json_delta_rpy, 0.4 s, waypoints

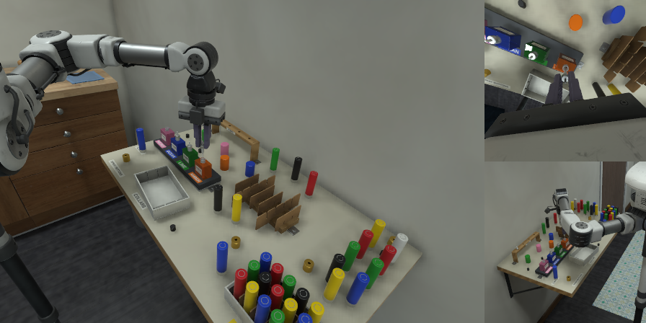R 637 145 131, 0 0 -100, 77 -64 0, 13. Base. Camera 433 -481 521, 39 73 -56, 90 -43 7

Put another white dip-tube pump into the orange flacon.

{"arm": {"position": {"x": 0.1, "y": 0.1, "z": -30.3}, "rotation": {"roll": -0.1, "pitch": 0.2, "yaw": 0.4}, "grip": 0.00}, "base": {"forward": -0.1, "left": -0.1, "turn_left": 0.0}}
